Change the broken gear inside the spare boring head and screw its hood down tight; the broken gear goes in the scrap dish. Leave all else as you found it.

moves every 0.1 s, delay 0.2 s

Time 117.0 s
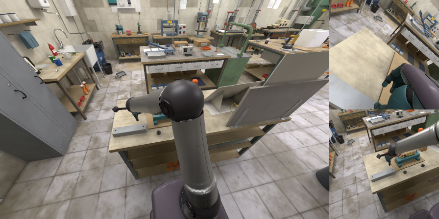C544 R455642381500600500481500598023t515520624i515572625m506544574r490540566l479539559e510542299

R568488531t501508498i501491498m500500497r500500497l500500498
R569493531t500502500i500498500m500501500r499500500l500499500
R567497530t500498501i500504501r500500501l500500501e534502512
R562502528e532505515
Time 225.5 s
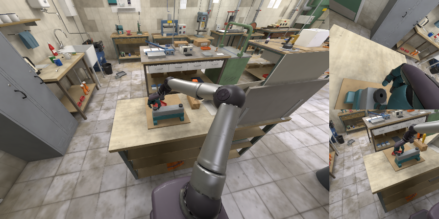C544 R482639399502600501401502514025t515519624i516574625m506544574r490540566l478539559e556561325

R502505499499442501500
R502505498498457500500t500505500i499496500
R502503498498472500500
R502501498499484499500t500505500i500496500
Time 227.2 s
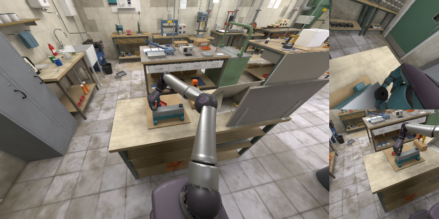C544 R483641399500600500418500442014t514526624i516565625m507544569r490540561l479540555e547583343

R501499499500573501500m500500497r500501497l500501498
R501500499501575501500
R501500499501574501500t503515496m500500497r500501498l500501498
R501500499501567501500
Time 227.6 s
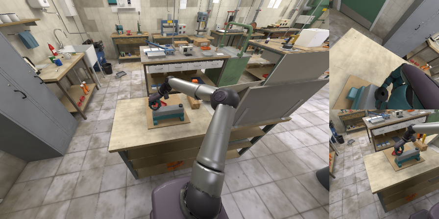C544 R482641399501600499401501512014t514526624i515565625m507544566r490540558l479540553e557568331

R501500499501559501500
R501500499501552500500m500501499r499501499l500501499
R501499499501548500500e431474466
R501499499501546500500e435483470
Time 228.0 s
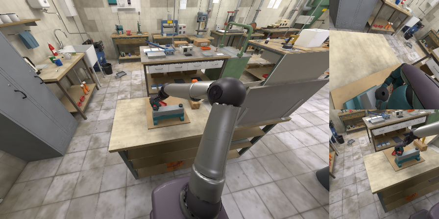C544 R483641399500600499435501576013t514526624i515565625m507544563r490541557l478541551e545549315

R501499499501546500500t504514497i502487497r500502499
R501499498501548500500
R501499498501552499500e435505481
R500499499501556499500
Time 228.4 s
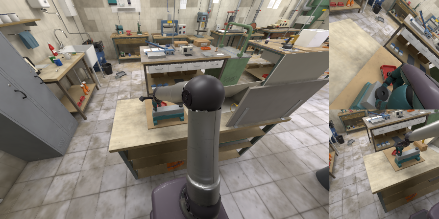C544 R483641399499600499481501598014t515527624i515566625m507545563r490543556l478542551e524542305

R500499500501563498500
R501499499501569498500
R501499499500573498500t501513497i502485496
R500499499500575498500
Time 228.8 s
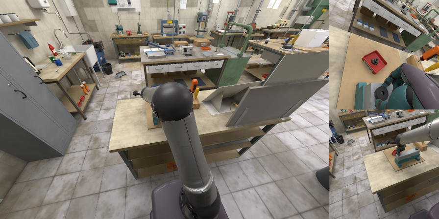C544 R483641399498600499543501590014t516527624i515566625m507545563r490543556l478542551e505544301

R500499498500575499500
R500500497500574499500t503516496i502488496
R500500497499564499500
R500500497499551499500
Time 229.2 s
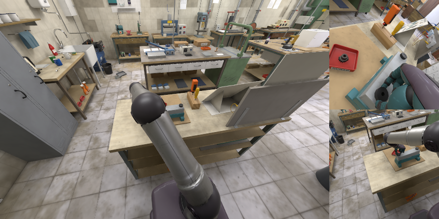C544 R484641399499600501596501529014t514525625i515565625m507545563r490543556l478542551e489557308

R500499498499534499500
R500499498499521500500t503512497i501489497
R500499498499509500500t501504499i501496499
R500499498499499500500t500499500i500501500
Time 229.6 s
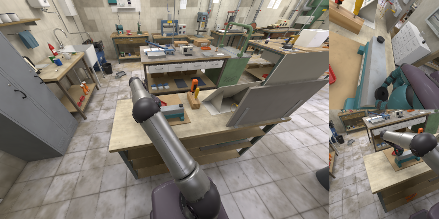C544 R484641399500600501597500475014t514526624i515565625m507545563r490543556l478542551e485570320

R500498499499487500500t499497500i500503500
R500496499500475500500t500495500i500504500
R501495499500458500500t500493500i500507500m500499505r500499502l500499501
R501494499500443500500t501495500m500498507r500498506l501498505e513453460
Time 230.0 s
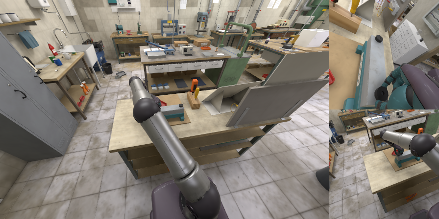C544 R484640399500600500597500477018t514524624i515568625m507545563r490543556l478542551e485572321

R501494499500432500500t501498500m500498508r500498504l500498504
R501494499501427500500i500501500m500500506r500499507
R500495499501425500500m500501504r500499505l501498503
R500496498501425500500r500499505
